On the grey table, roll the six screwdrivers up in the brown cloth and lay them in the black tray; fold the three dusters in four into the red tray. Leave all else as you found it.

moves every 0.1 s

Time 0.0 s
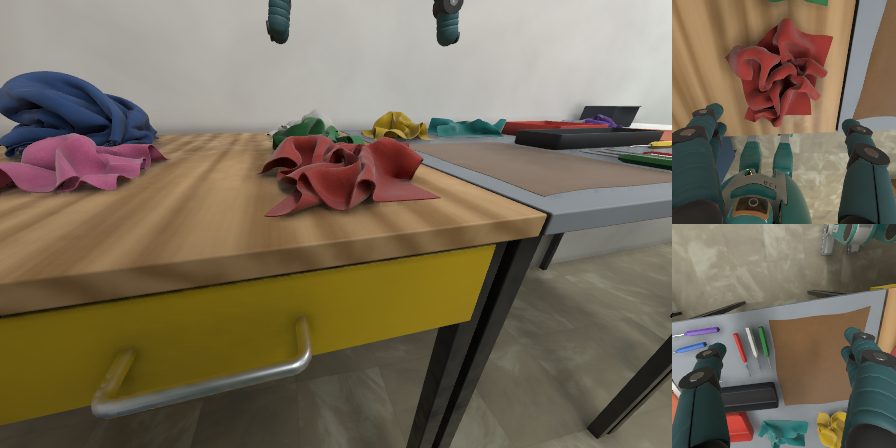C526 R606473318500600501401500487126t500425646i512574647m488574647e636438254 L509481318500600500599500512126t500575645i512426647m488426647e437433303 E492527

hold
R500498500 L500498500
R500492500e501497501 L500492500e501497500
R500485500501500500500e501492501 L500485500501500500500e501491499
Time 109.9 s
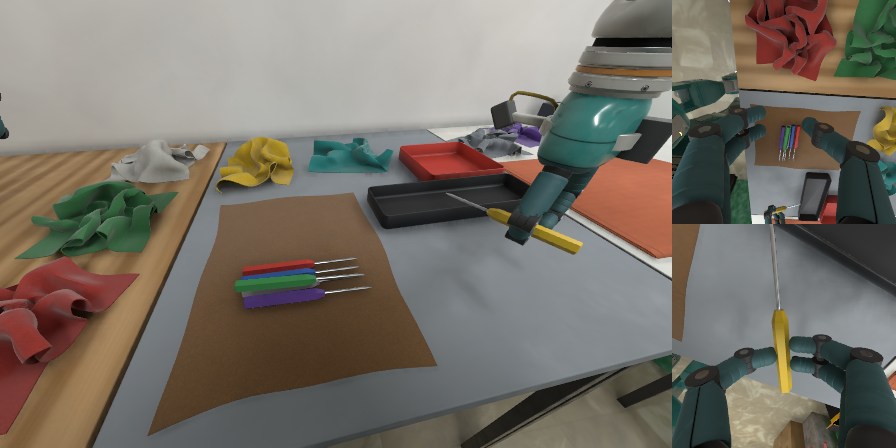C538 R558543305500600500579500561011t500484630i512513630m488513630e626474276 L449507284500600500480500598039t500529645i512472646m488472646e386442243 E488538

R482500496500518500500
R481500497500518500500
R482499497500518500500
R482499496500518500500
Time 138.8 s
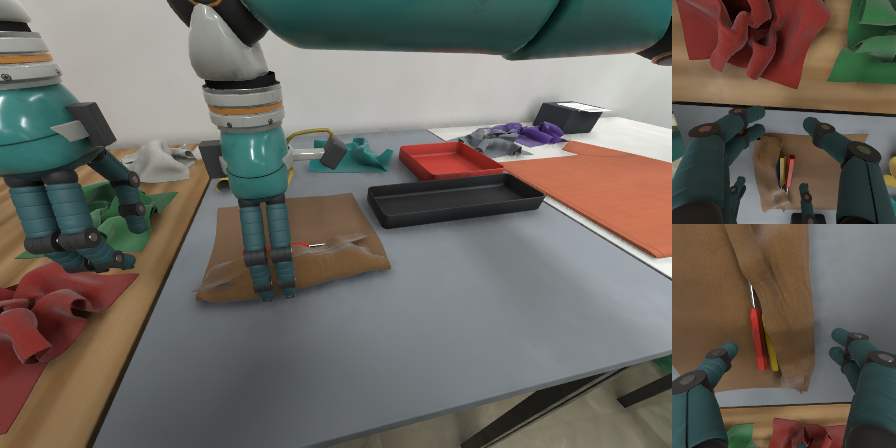C538 R485549304500600501520500402103t500439646i512560647m488560647e560490298 L446541300500600500480500598042t500530645i512471647m488471647e392461253 E488538

R500508500
R500508500
R500508500
R500507500
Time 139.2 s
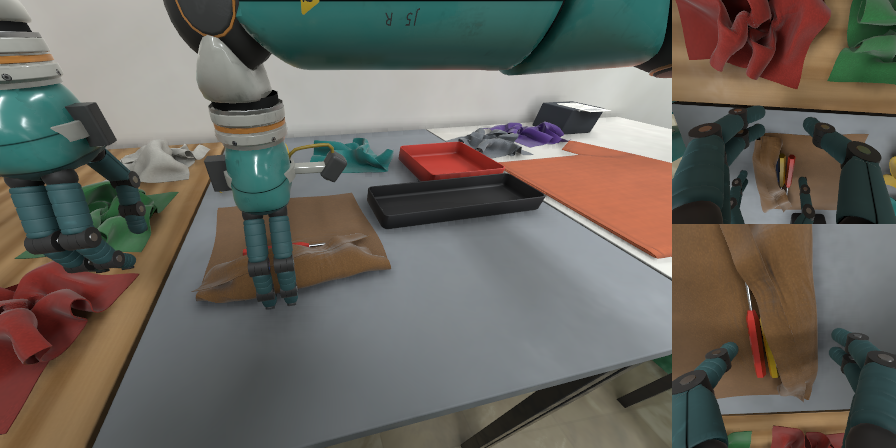C538 R485553304500600500520500402103t500439646i512560647m488560647e560492298 L446541300500600500480500598042t500530645i512471647m488471647e392461253 E488538

R500506500
R500504500
R500503499
hold
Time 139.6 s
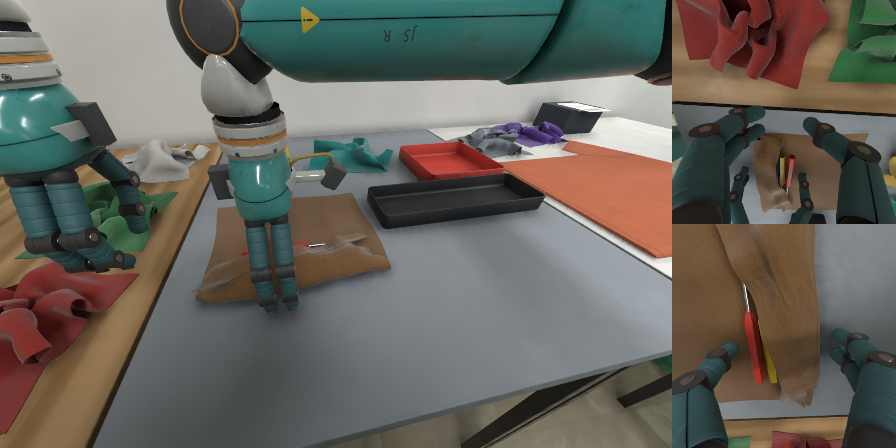C538 R485555304500600500520500402103t500439646i512560647m488560647e560493297 L446541300500600500480500598042t500530645i512471647m488471647e392461253 E488538

hold
hold
Rt500509500i500491500m500492500
R500500499t500512500i500488500m500488500
R500500498t500511500i500488500m500488500
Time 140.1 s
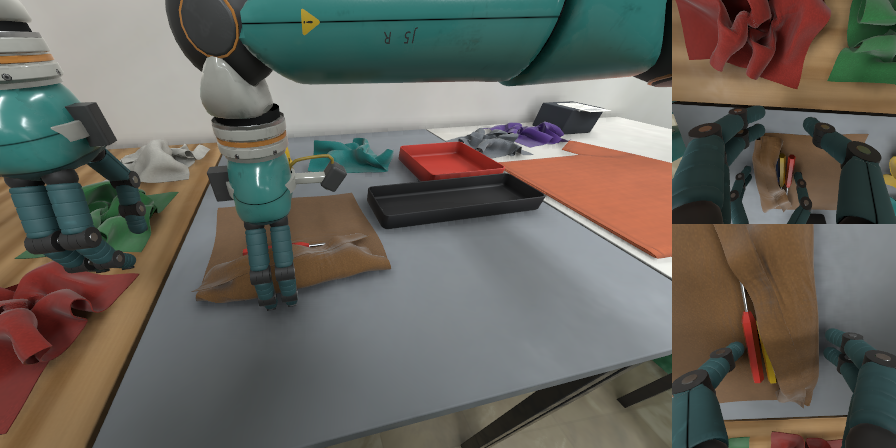C538 R485555304500600500520500402086t500448646i512551647m488551647e560493297 L446541300500600500480500598042t500530645i512471647m488471647e392461253 E488538

R501500497i500488500m500488500
Rt500504500i500488500m500488500
R501500498t500505500i500490500m500490500
R500500498t500493500i500495500m500495500
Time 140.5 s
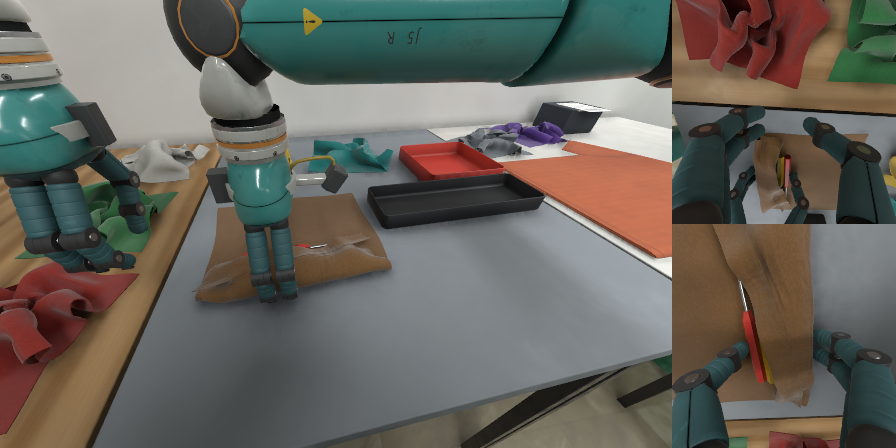C538 R486555303500600501520501402070t500452646i512539647m488539647e560493297 L446541300500600500480500598042t500530645i512471647m488471647e392461253 E488538

R500501498t500499500i500499500m500499500
R500501497t500506500i500495500m500496500
R501500497t500510499m500495499
Rt500507499
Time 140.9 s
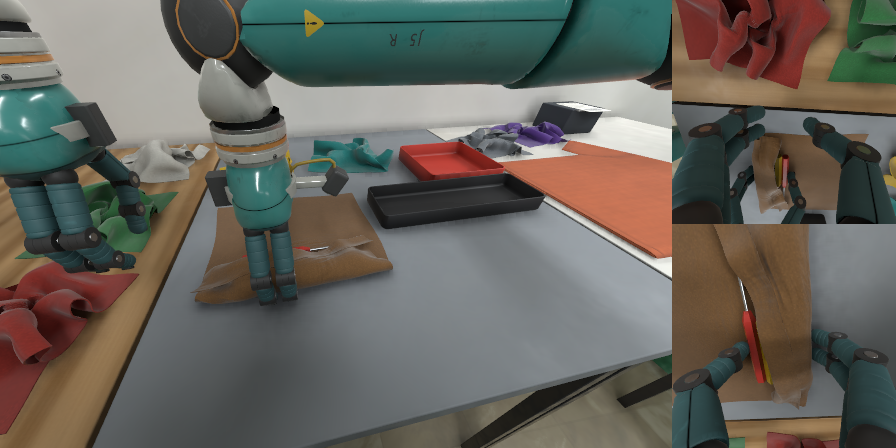C538 R486555302500600501520501402067t500453646i512536647m488537647e560493297 L446541300500600500480500598042t500530645i512471647m488471647e392461253 E488538

R501500498t500506499i500495499m500495499
R500500498t500506500m500494500
R500500498
R500500498t500507500i500495500
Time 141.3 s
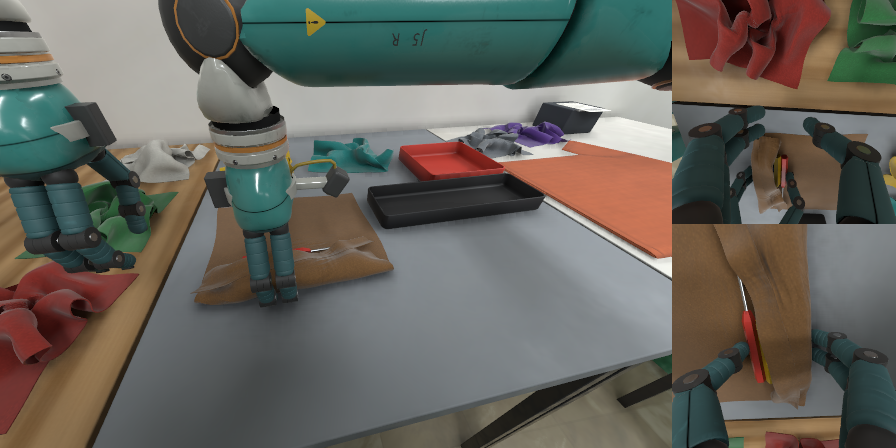C538 R486555301500600501520501402066t500453645i512535646m488536647e561493297 L446541300500600500480500598042t500530645i512471647m488471647e392461253 E488538

R501500497
Rm500495499
hold
hold
hold
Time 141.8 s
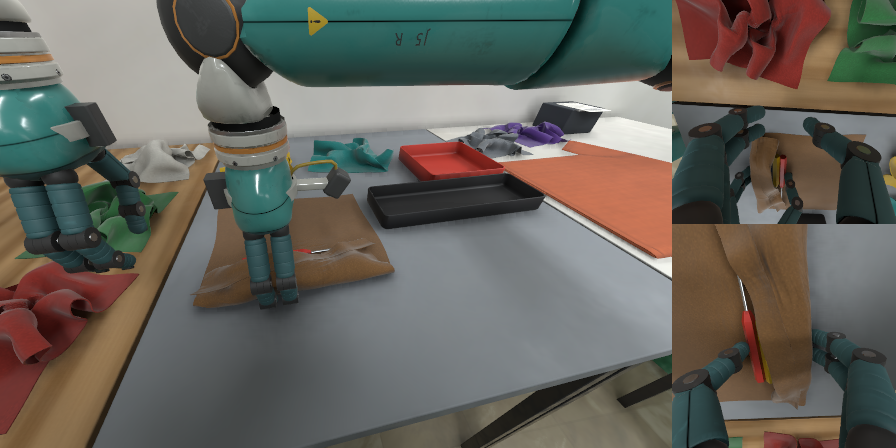C538 R486555301500600501520501402065t500453645i512535647m488536646e561494297 L446541300500600500480500598042t500530645i512471647m488471647e392461253 E488538

hold
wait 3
Ri500496499
hold
hold
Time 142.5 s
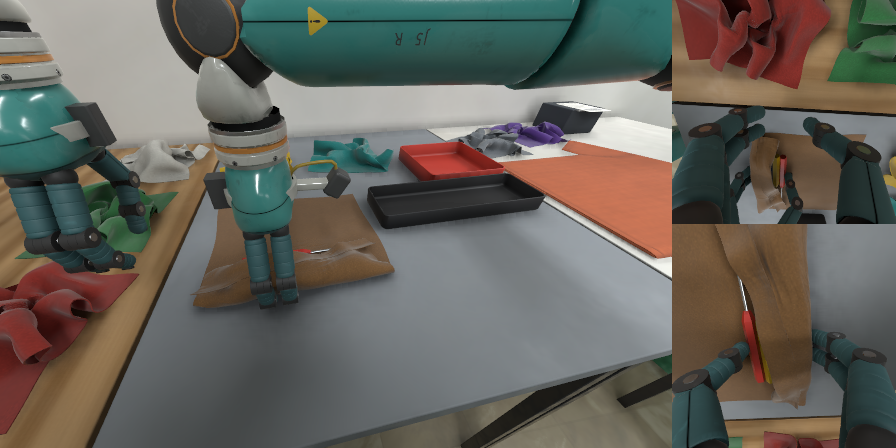C538 R486555301500600501520501402065t500453645i512535647m488535646e561493297 L446541300500600500480500598042t500530645i512471647m488471647e392461253 E488538

hold
hold
hold
hold
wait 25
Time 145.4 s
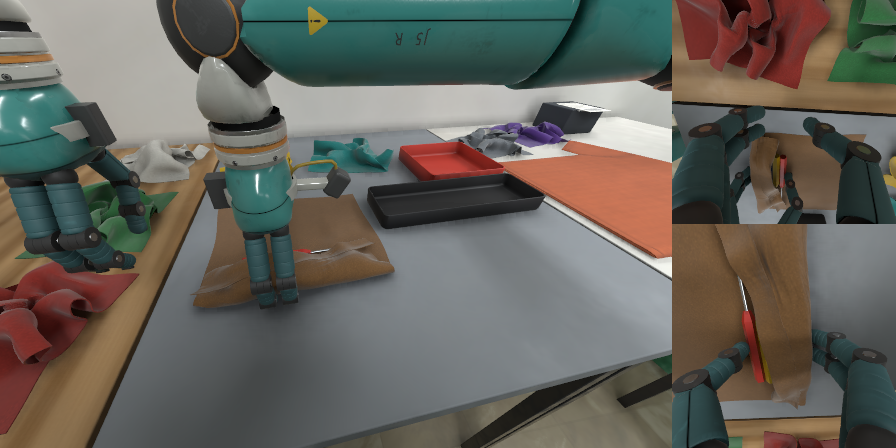C538 R486554301500600501520501402065t500453645i512535646m488535646e561493297 L446541300500600500480500598042t500530645i512471647m488471647e392461253 E488538

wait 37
R500500501
Rt500505500i500499500m500499500
Rt500502500i500506500m500506500
Rt500501500i500511500m500510500
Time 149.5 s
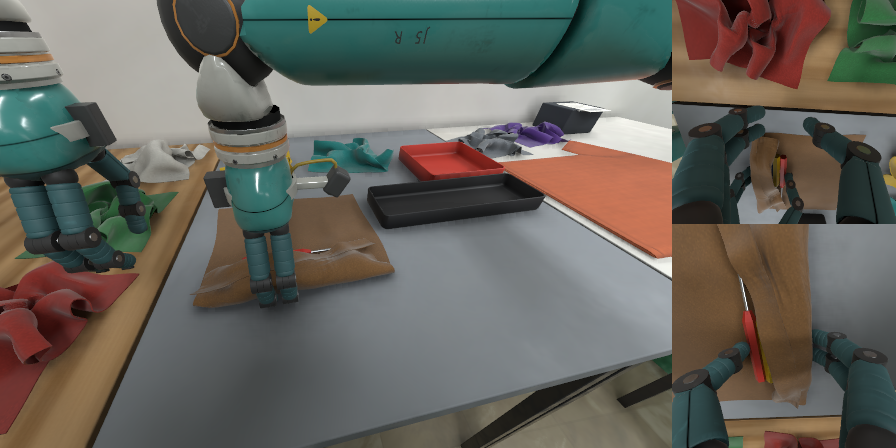C538 R486554301500600501520501402066t500453645i512536647m488537646e561493297 L446541300500600500480500598042t500530645i512471647m488471647e392461253 E488538

Rt500500501i500511500m500510500
Rt500499500i500507500m500506500
hold
Rt500503500i500497500m500497500
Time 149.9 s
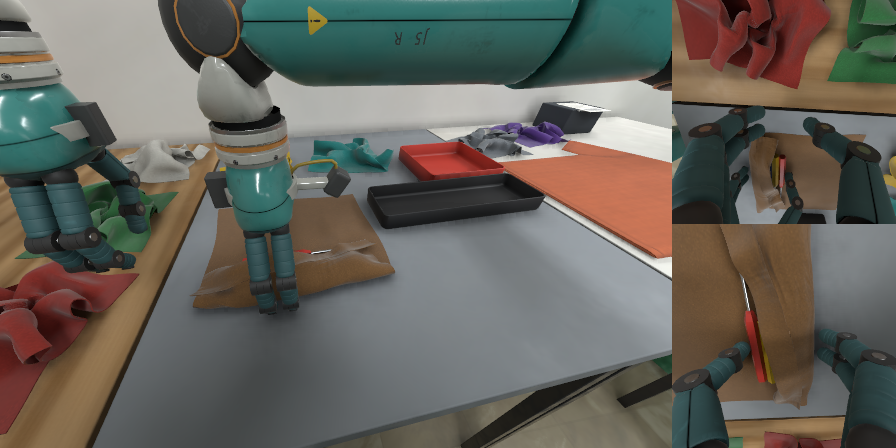C538 R486554301500600501520500402076t500453645i512546647m488546647e561493297 L446541300500600500480500598042t500530645i512471647m488471647e392461253 E488538

R500497500t500511500i500488500m500489500
R500493501t500512500i500488500m500488500 L501500500
R500488501t500498500i500488500m500488500 L502500499
R501486501t500502500i500498500m500498500 L503500499
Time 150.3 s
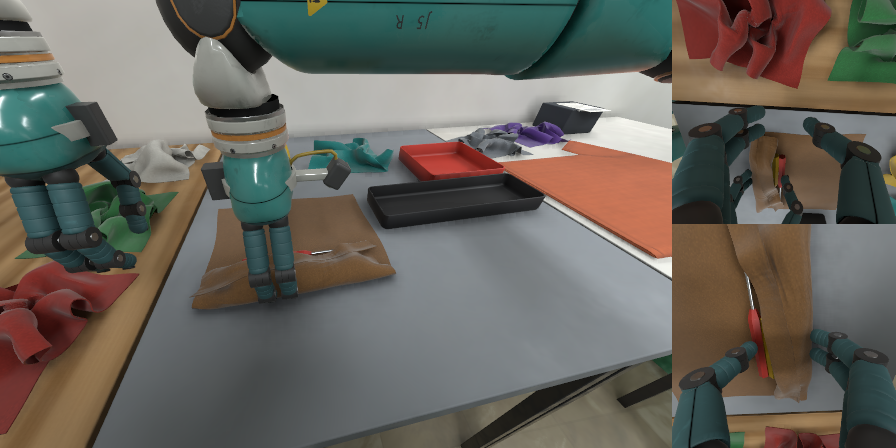C538 R486552301500600500520500402057t500461646i512535647m488535647e561492298 L447541300500600500480500598042t500530645i512471647m488471647e392461253 E488538

R502486502t500508499i500496499m500496499 L505501499e504497503
R504488503t500511499i500497499m500497499 L507501500e505498505
R506491504t500503500i500495500m500495500 L511501501
R509496505t500501500i500499500m500499500 L514503500
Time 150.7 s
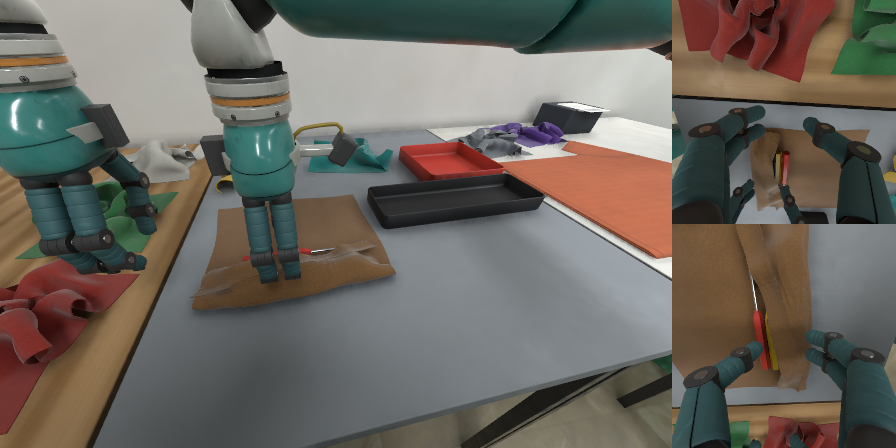C538 R488547302500600500520500402046t500468645i512531646m488531646e563489299 L450541300500600500480500598042t500530645i512471647m488471647e394461255 E488538

R510497506t500510498i500492499m500492499 L516501501
R511500506t500501500i500499500m500499500 L516502501
R511500505t500509498i500493499m500493499 L517502502
R511499506t500498501i500502501m500502501 L517502502
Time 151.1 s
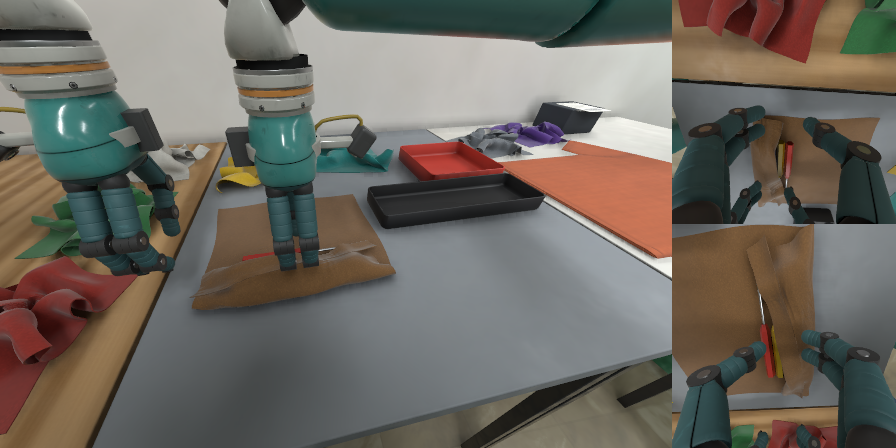C538 R492546305500600501520500402038t500472644i512527646m488527646e567489299 L457542300500600500480500598042t500530645i512471647m488471647e398462259 E488538

R511499506t500498501 L517502501
R511500506 L516502501
R510500505 L516502501
R511499506 L517502501
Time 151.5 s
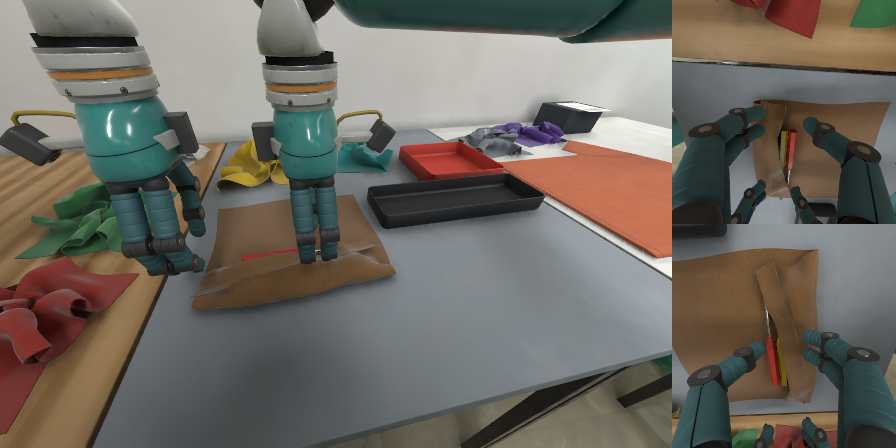C538 R497545307500600500520500402041t500470645i512528647m488528647e572488299 L464543301500600500480500598042t500530645i512471647m488471647e403463263 E488538

R511499506 L517502501
R511499506 L517502501
R510501505 L516503501
R509503505 L514504501
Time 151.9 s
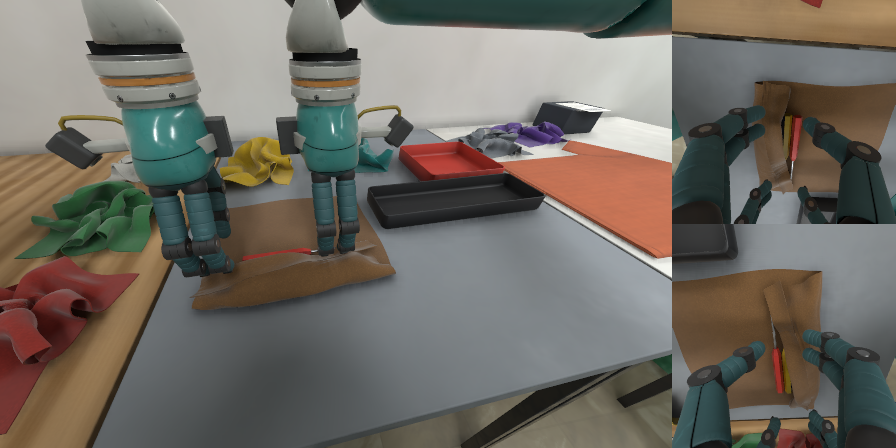C538 R501545310500600501520500402041t500470645i512528647m488529647e576487299 L471544301500600500480500598042t500530645i512471647m488471647e408465266 E488538

R507506505 L511506500
R505507504 L507506499
R502507502 L504505498
R501505501 L502504499
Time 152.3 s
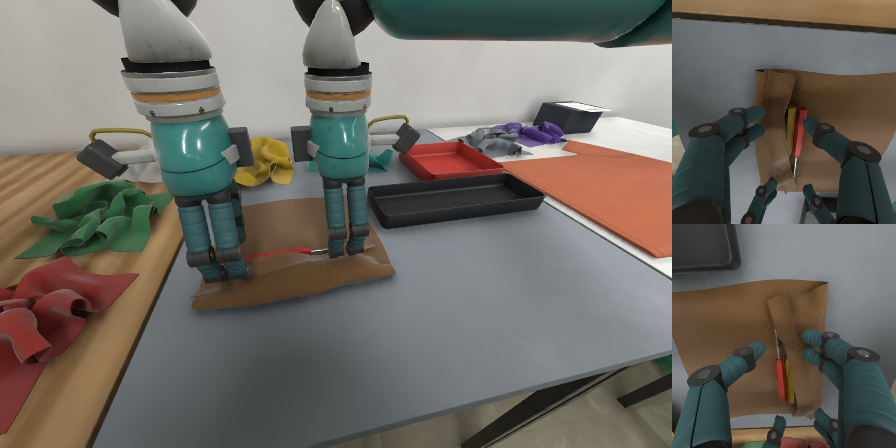C538 R504548311500600500520500402041t500470645i512528647m488529647e578488298 L475546301500600500480500598042t500530645i512471647m488471647e411467268 E488538

R500503500 L501503499
hold
hold
R500502501 L500501500
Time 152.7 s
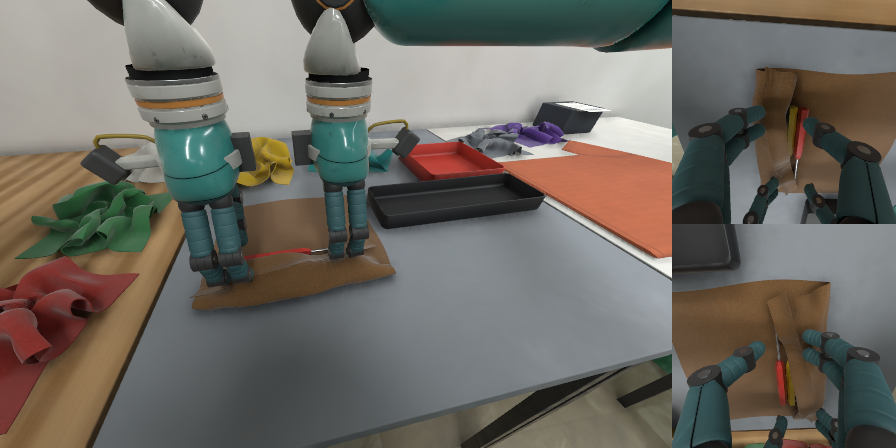C538 R504549312500600501520500402041t500470645i512528647m488529647e578489298 L476547301500600500480500598042t500530645i512471647m488471647e411467268 E488538

R500505502 L500503500
R500506502 L500504500
R500505502 L500503500
L500502500
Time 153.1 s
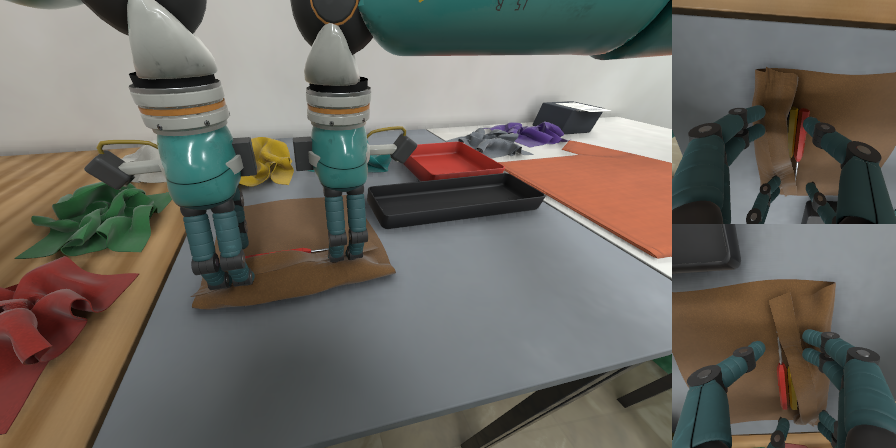C538 R504551312500600500520500402041t500470645i512528647m488529647e578489298 L476548301500600500480500598042t500530645i512471647m488471647e411468268 E488538

hold
hold
hold
R499501502 L499501502
R499502505 L499502505
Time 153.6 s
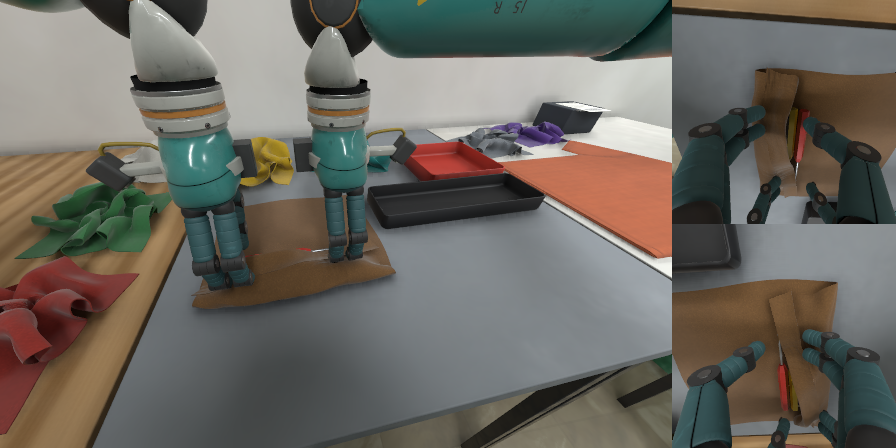C538 R504551313500600500520500402041t500470645i512528647m488529647e577490298 L476548301500600500480500598042t500530645i512471647m488471647e411468268 E488538

R499502506 L499502506
R499501506 L499501506
R499500505 L499500506
R499501505 L499500507
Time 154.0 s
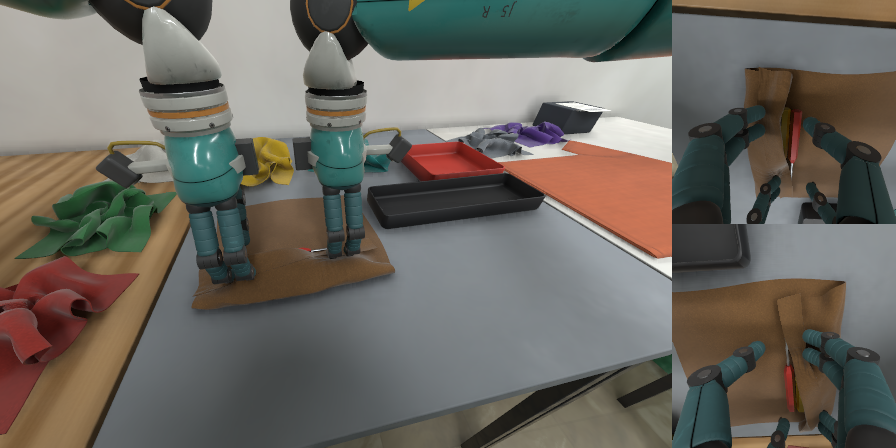C538 R504551315500600500520500402041t500470645i512528647m488529647e576489298 L475549303500600500480500598042t500530645i512471647m488471647e412469268 E488538

R499501505 L498500507
R498501505 L498500506
R498501506 L499501506
R499501506 L499503506
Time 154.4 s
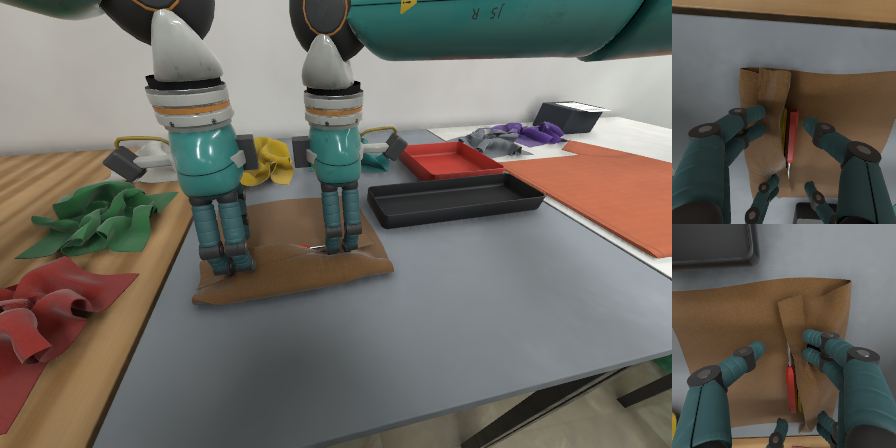C538 R503552317500600500520500402041t500470645i512528647m488529647e575489298 L474549306500600500480500598042t500530645i512471647m488471647e413469269 E488538

R499501505 L499503506e503499502
R499501506 L499503506
R499501506 L499502506
R499501506 L498502506
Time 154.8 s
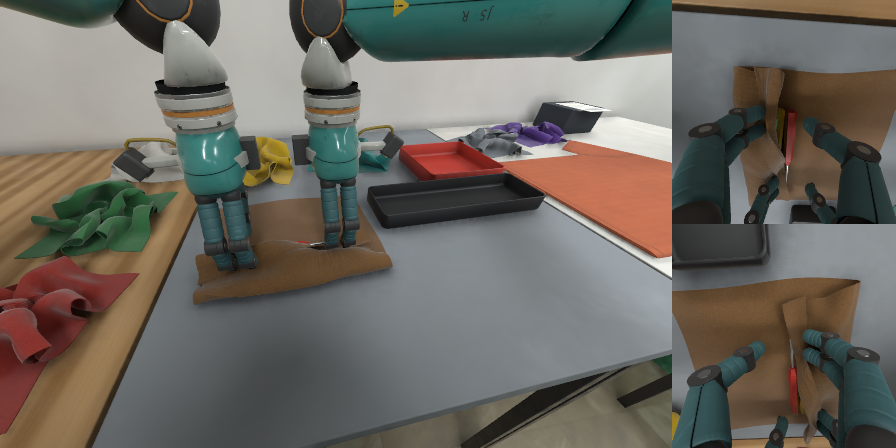C538 R502552320500600500520500402041t500470645i512528647m488529647e574489298 L474550309500600500480500598042t500530645i512471647m488471647e414469269 E488538

R499501506 L498502506
R499500506 L499502506
R499500507 L499501507m500501499
R498501507 L499500507
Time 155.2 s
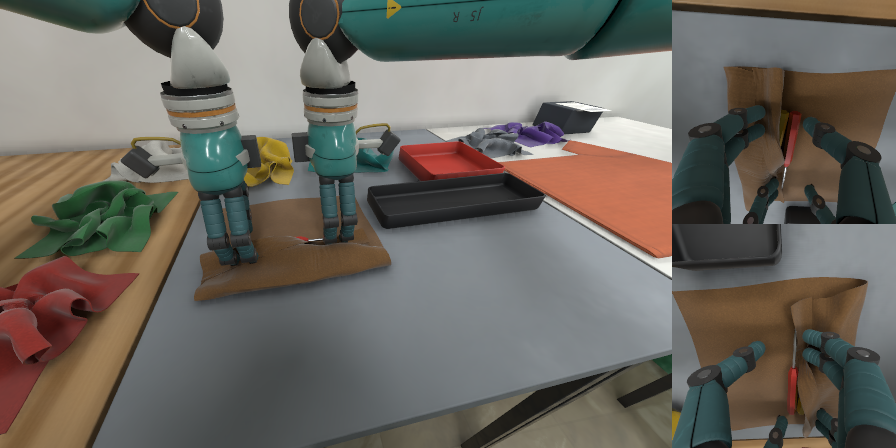C538 R502552323500600500520500402041t500470645i512528647m488529647e573489299 L473551312500600500480500598042t500530645i512471647m488471647e415470270 E488538

R498501506 L499500506
R499500506 L499500506
R499500506 L498501506m500499501
R499501506 L498501507
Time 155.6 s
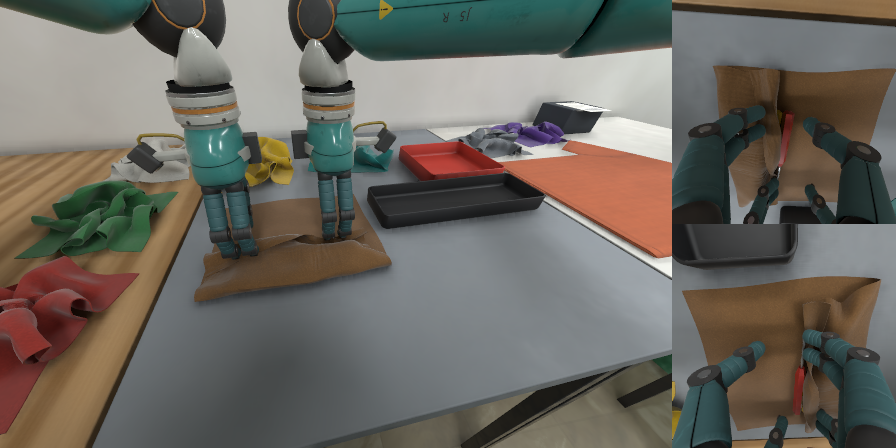C538 R501553325500600500520500402041t500470645i512528647m488529647e571488299 L473551314500600500480500598042t500530645i512471647m488472646e416470270 E488538

R498501506 L499501507
R499500506 L499500506
R499500504 L499500503m500501500
hold
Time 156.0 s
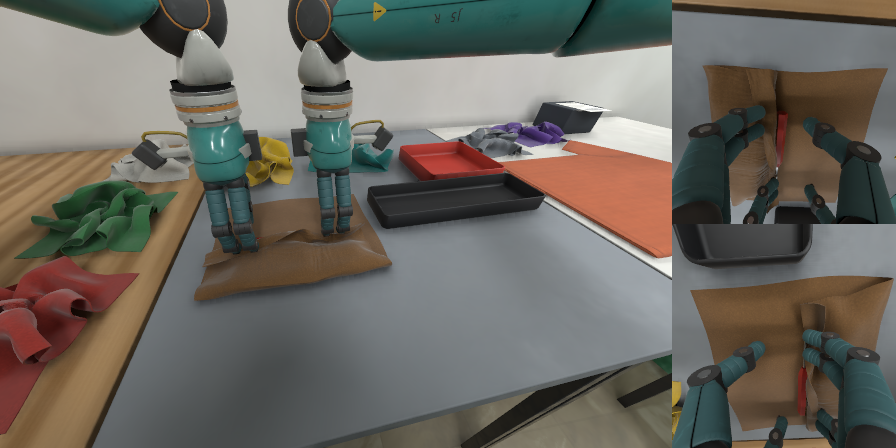C538 R501553328500600500520500402041t500470645i512528647m488529647e570488299 L472551317500600500480500598042t500530645i512471647m488470647e417470271 E488538

hold
hold
R500501503 L499500504
R499502505 L498500508
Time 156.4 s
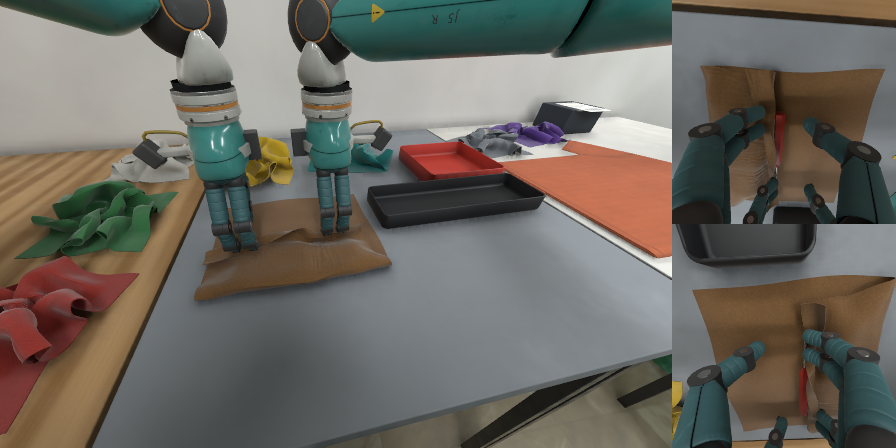C538 R501553329500600500520500402041t500470645i512528647m488529647e569488299 L472551318500600500480500598042t500530645i512471647m488471647e417471271 E488538

R499502506 L499500509
R499501506 L499501509
R499501506 L498501509
R499502505 L498501509
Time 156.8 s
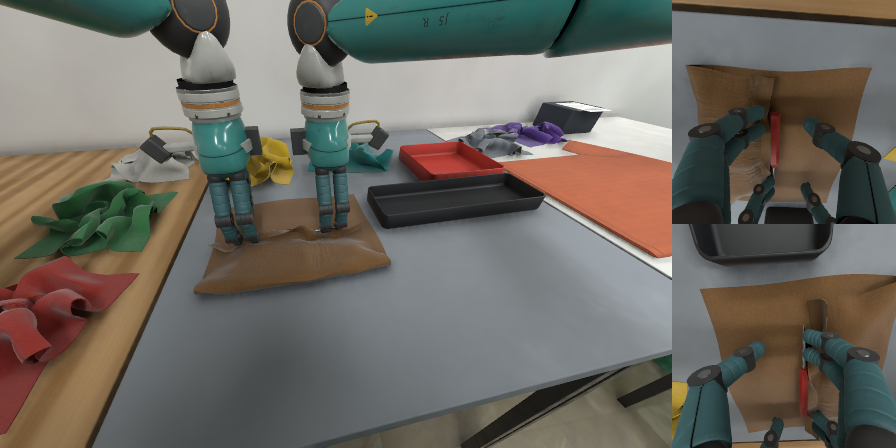C538 R500554331500600500520500402041t500470645i512528647m488529647e568488299 L471551322500600500480500598042t500530645i512471647m488471647e419471272 E488538

R499501505 L498502509
R499501506 L499503508
R499501506 L499504508
R499501505 L498504509
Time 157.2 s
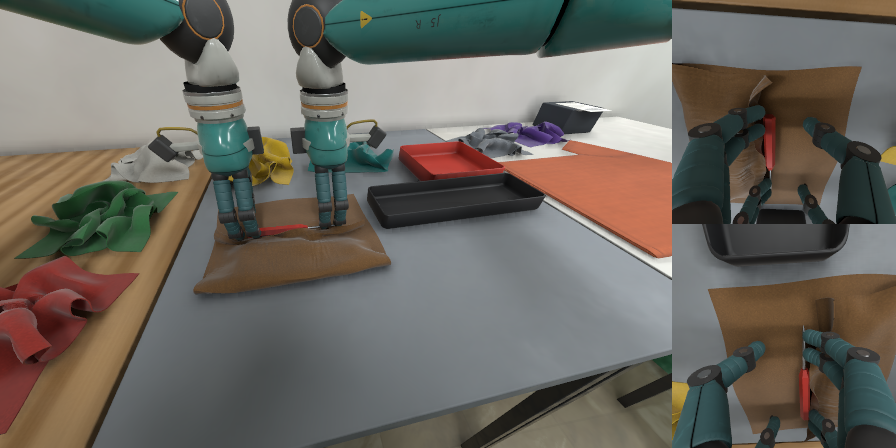C538 R500554333500600500520500402041t500470645i512528647m488529647e566488299 L471552325500600500480501598042t500530645i512471647m488471647e421472272 E488538

R499500506 L497503508
R499500507 L497502508
R499499507 L497500508
R499499507 L496499508
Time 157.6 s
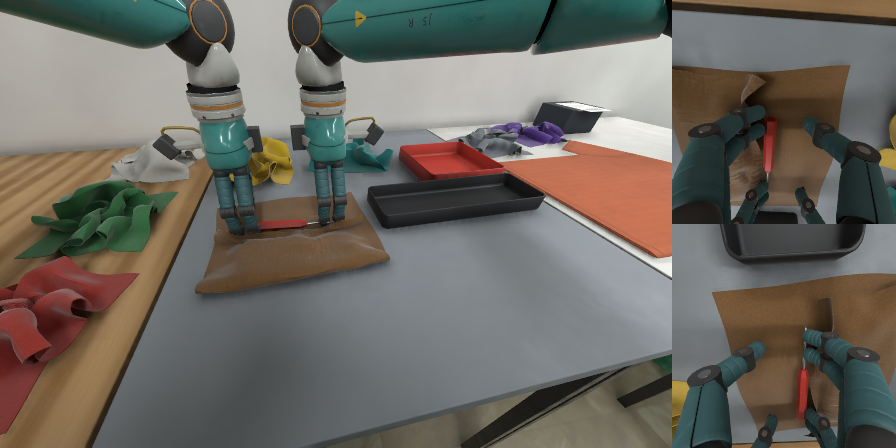C538 R499554336500600500520500402041t500470645i512528647m488529647e564487299 L469553329500600500480501598042t500530645i512471647m488471647e424473273 E488538

R500497506 L496497507
R501495505 L497496505
R501493503 L498494504
R501492501 L497493503
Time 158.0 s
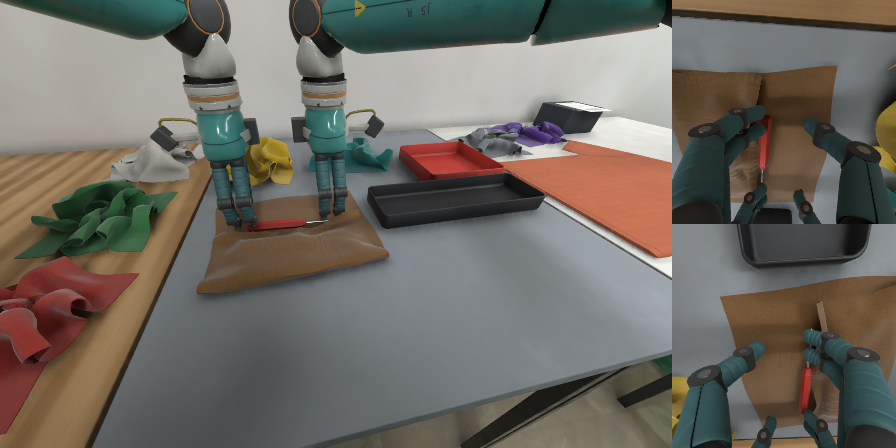C538 R500551338500600500520500402041t500470645i512529647m488529647e564486300 L468551331500600500480500598042t500530645i512471647m488471647e424473273 E488538

R502492501 L497492502
R502492502 L498492502
R502491502 L498492503
R502491501 L497493503
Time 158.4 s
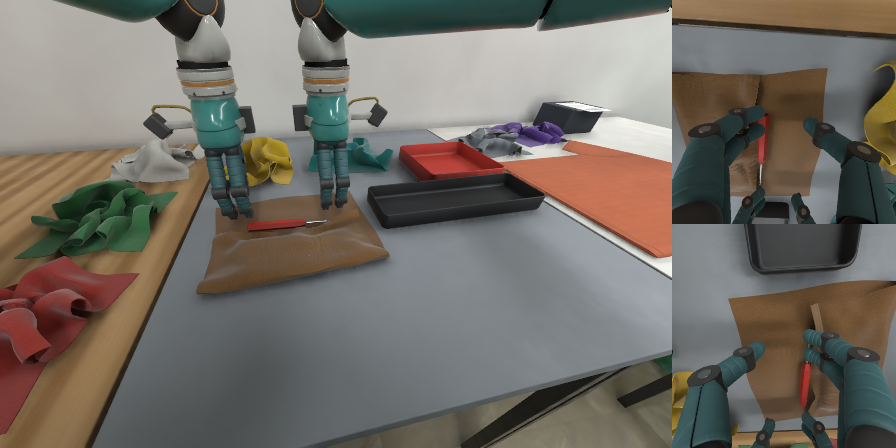C538 R501548339500600500520500402041t500470645i512529647m488529647e565484300 L467548332500600500480500598042t500530645i512471647m488471647e424471273 E488538

L498496502
R500499500
hold
hold
R498499497t500504500i500496500m500496500 L497498497
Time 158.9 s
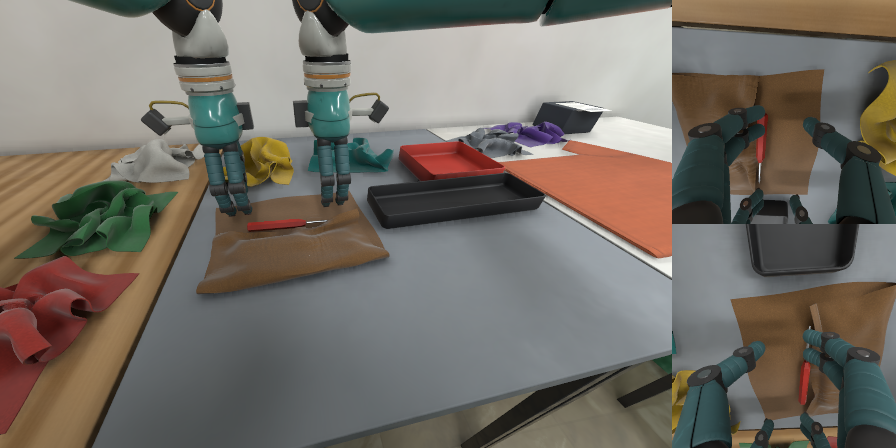C538 R501547339500600500520500402041t500470645i512529647m488529647e565484300 L467547332500600500480500598042t500530645i512471647m488471647e424470273 E488538

R495499494t500512500i500488500m500488500 L494497495
R492499491i500488500m500488500 L490497493
R491499488t500502500i500498500m500498500 L487497491
R490499487t500509497i500492498m500492498 L485495490
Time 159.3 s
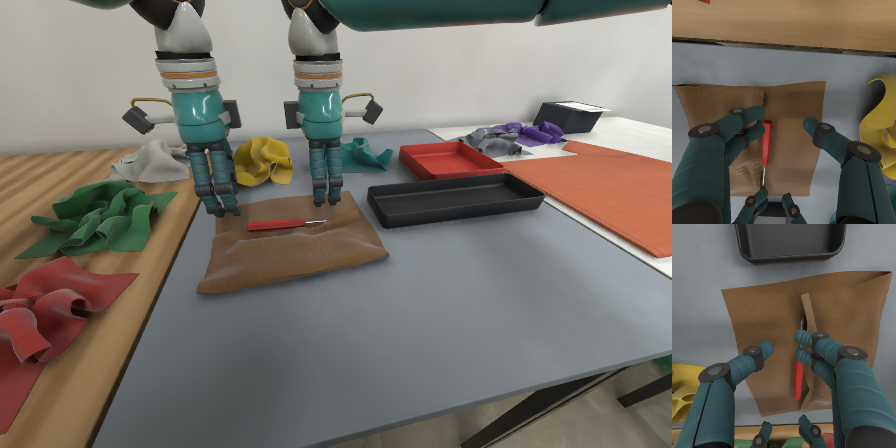C538 R498546335500600501520500402022t500480645i512519647m488519647e564484300 L463546329500600500480500598042t500530645i512471647m488471647e418469271 E488538

R490499487t500503499i500498499m500498499 L486495490
R490499487t500511496i500491497m500491497 L487495490
R491499487t500499502i500499501m500499501 L486495490
R490499487t500502500i500497500m500497500 L486495490
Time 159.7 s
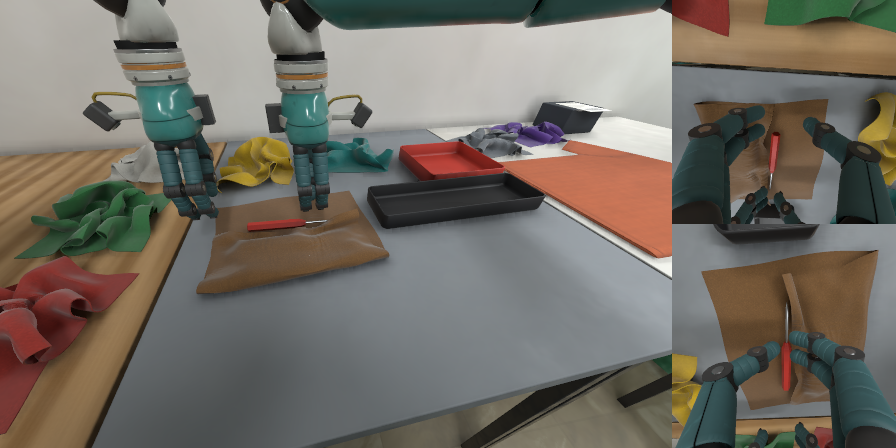C538 R493546329500600501520501402009t500487643i512513645m488514645e563484300 L456543325500600500480500598042t500530645i512471647m488471647e411467268 E488538

R490499487t500510496i500492497m500492497 L486495490
R490499487t500501500i500499500m500499500 L486495489
R490499487t500495503i500504502m500503502 L487496489
R490501487t500492504 L489497488
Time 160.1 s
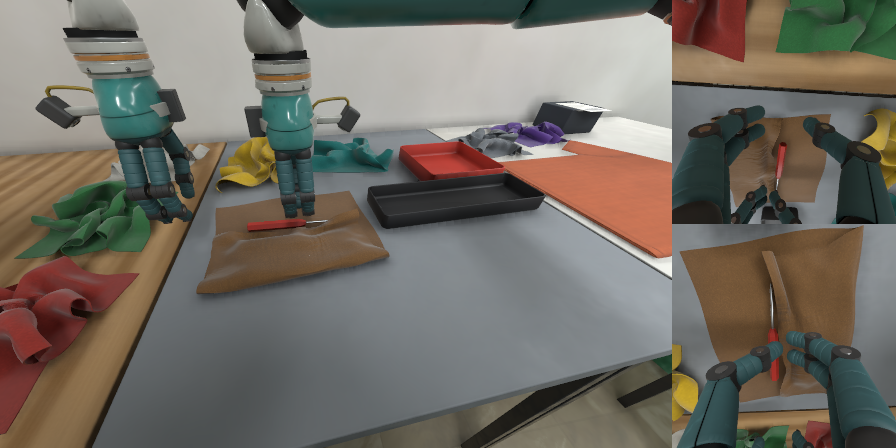C538 R489546324500600501520501402006t500488644i512512645m488512645e560485300 L450541320500600500480500598042t500530645i512471647m488471647e404465264 E488538

R490503487 L491497487
R491505487i500501500 L493498485
R491506487 L494498484
R492505489 L495499486
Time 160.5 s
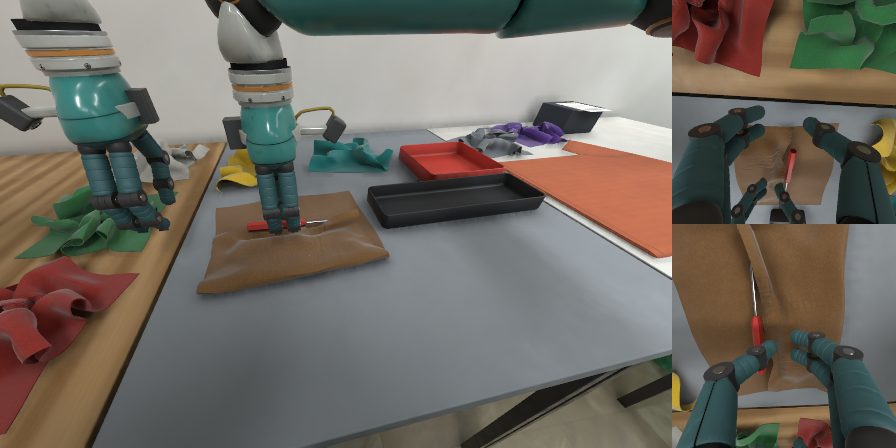C538 R485547318500600500520500402013t500484646i512515646m488514647e557487299 L447540314500600500480500598042t500530645i512471647m488471647e398463260 E488538

R494504492 L496499489
R496503495 L497500492
R497502496 L499500494
hold
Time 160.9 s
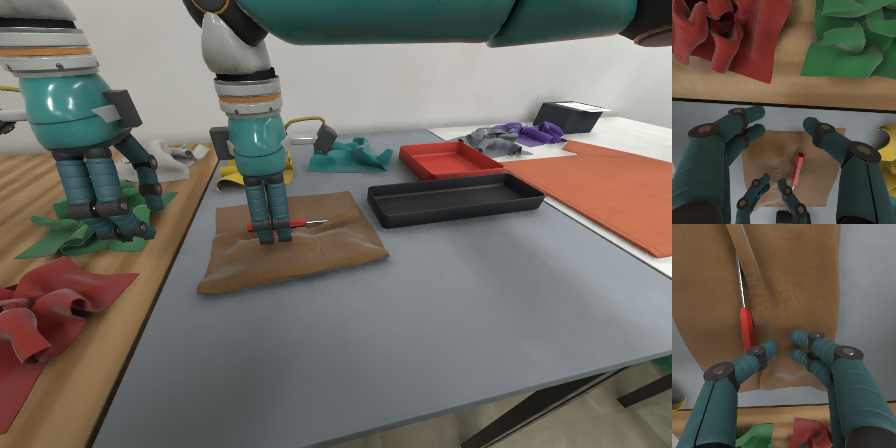C538 R483549315500600501520500402013t500484646i512515646m488514647e556488299 L446540310500600500480500598042t500530645i512471647m488471647e396462257 E488538

R499500499
hold
L500500500
R500500500
R500503500
